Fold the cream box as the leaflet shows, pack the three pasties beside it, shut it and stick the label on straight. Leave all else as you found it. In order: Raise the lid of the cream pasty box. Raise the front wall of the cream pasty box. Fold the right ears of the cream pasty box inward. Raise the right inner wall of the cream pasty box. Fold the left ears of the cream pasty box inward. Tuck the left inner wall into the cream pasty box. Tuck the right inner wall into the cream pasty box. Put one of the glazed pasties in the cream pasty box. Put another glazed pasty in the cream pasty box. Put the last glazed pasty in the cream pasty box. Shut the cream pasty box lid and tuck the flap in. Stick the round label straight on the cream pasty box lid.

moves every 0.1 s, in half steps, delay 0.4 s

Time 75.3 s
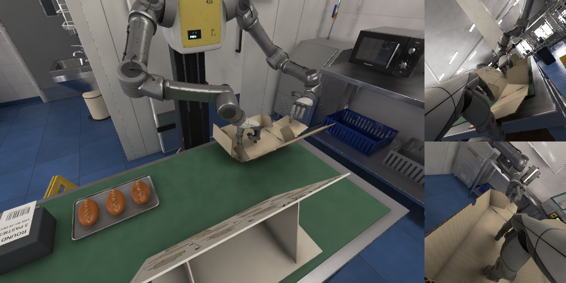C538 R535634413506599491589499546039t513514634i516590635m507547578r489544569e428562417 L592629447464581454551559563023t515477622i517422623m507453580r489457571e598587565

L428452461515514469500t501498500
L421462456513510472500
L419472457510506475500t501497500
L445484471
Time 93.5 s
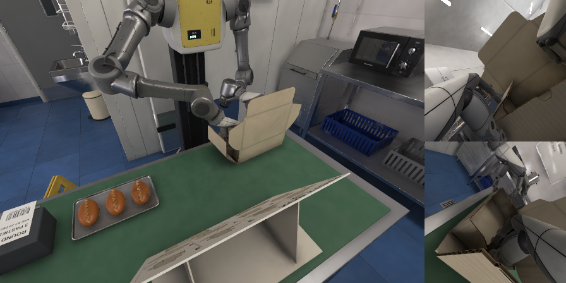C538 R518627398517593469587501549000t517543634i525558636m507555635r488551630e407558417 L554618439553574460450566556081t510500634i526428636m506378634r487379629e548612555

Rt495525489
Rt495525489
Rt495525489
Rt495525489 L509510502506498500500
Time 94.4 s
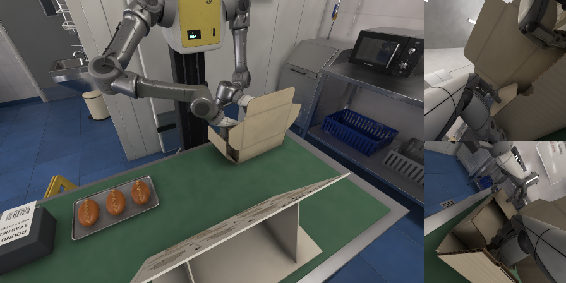C538 R518627398517593469587501549000t517543634i525558636m507555635r489551630e407558418 L554622437559578479447557563081t510500634i526428636m506378634r487379629e542612544

Rt495525489 L505504528503538503500
Rt495525489 L506502517501526504500t500498500
Rt495525489
Rt495525489 L503502503t500499500
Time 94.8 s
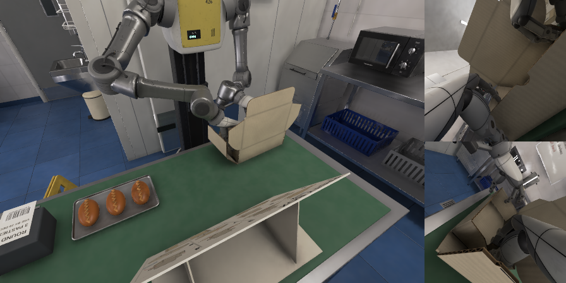C538 R518627398517594469587501549000t517543634i525558636m507555635r489551630e407558418 L555624438558579481453552571087t510504634i528425637m506378634r487379629e544612547

R500498502t495525489 L500498500500500500500
R500498502t495524489r500496498
Rt495524489 L501500504
Rt495524489
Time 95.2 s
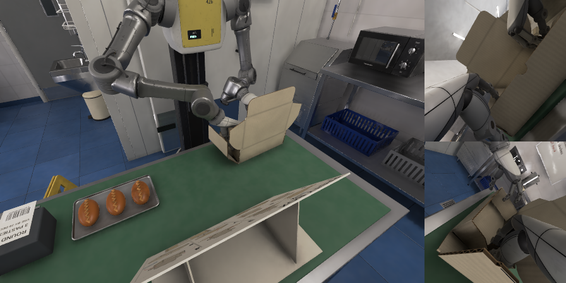C538 R518627398517593469587501549000t517543634i525558636m507555635r489552630e407558418 L555624441553580471466551579085t510503634i527425637m506378634r487379629e553612556

Rt495524489
Rt495524489 L503502503
Rt495524489m499497499 L505502505500506500500
Rt495524489 L510504506500518502500
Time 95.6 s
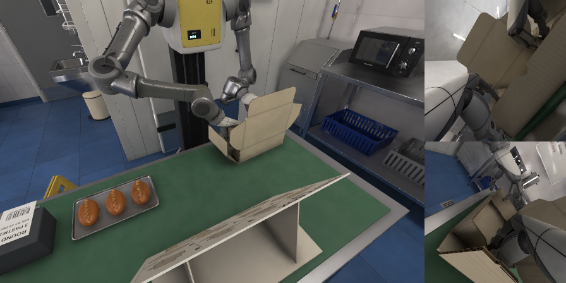C538 R518626398517594469587501550000t517543634i525557636m507555635r489552630e407558417 L555624441553580471466551579084t510502634i527426637m506378634r487379629e553612556

Rt495524489 L513504509503526503500
Rt495524489 L515506511503530503500
Rt495524489 L515504509503532503500
Rt495524489 L514504507503536503500e583468526
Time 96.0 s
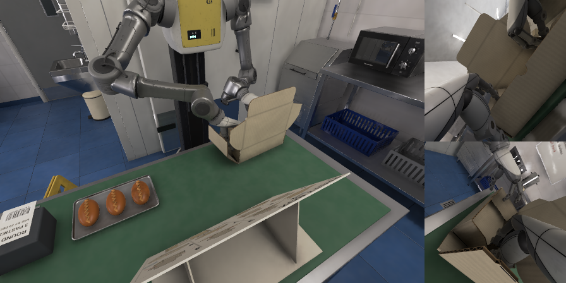C538 R518626398517594469587501550000t517543634i525557635m507555635r489552630e407558417 L555624441552580469469551580084t510502634i527426637m506378634r487379629e553611556

Rt495524489 L516502504503538505500e592460520
Rt495524489 L515500502506540507500
Rt495524490 L515498500511540510500
Rt495524490 L515498500513538509500
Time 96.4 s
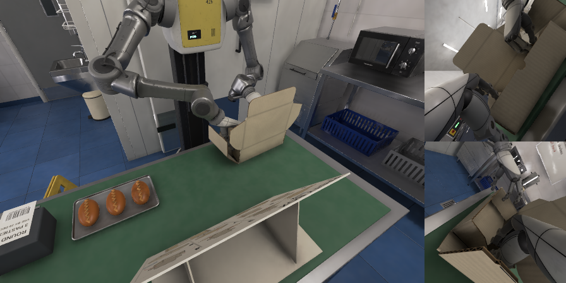C538 R518626398517594469587501550000t517543633i525557635m506555635r489552630e407558417 L557624441542581460486550586084t510502634i527426637m506378634r487379629e565608563

Rt495524490 L512498499515538511500
Rt495524490 L512498497515538511500
Rt495525489 L512498497515538511500
Rt495524489 L512498497515538511500
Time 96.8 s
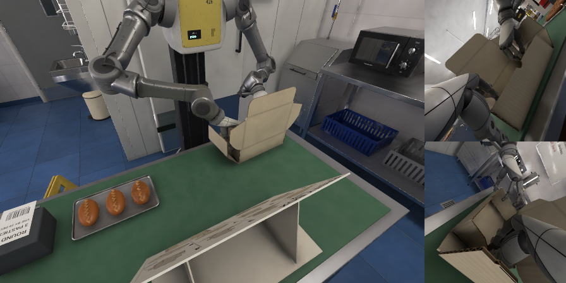C538 R518626398517594469587501549000t517542633i525557635m506555635r489552630e407558417 L558624441527585455508545589084t510502634i527427637m506378634r487379629e583599565

Rt495524490 L512498497517538508500
Rt495524490r500496497 L511498495516538504500
Rt495524490 L511496493515538500500
Rt495524490 L508496492514538497500
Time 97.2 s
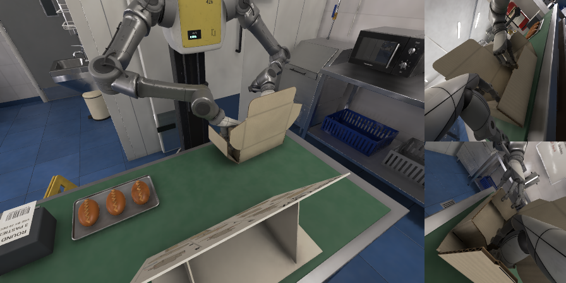C538 R518626398516594469587501549000t517542634i525557635m506555635r489552630e407558417 L560624440509590458529538588084t510502634i527427637m506378634r487379629e601585561

Rt495524490r500497498 L508496490512538491500
Rt495524490 L508496490512538489500
Rt495524490 L507496488512538489500
Rt494524490 L507496488512538489500
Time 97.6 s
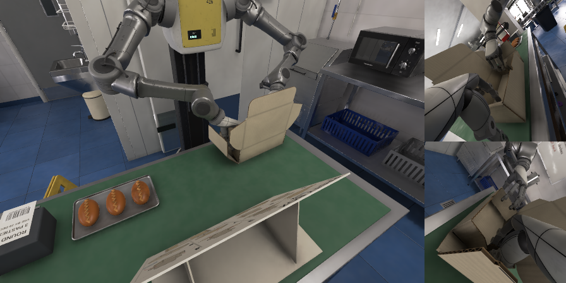C538 R518626398516594469587501549000t517542634i525557635m506555635r489552629e407558417 L561624439498594466551530581084t510502634i527427637m506378634r487379629e616566551

Rt494524490 L508494492508528492500
Rt494524489 L508496498505514495500
Rt494524490
Rt494524490
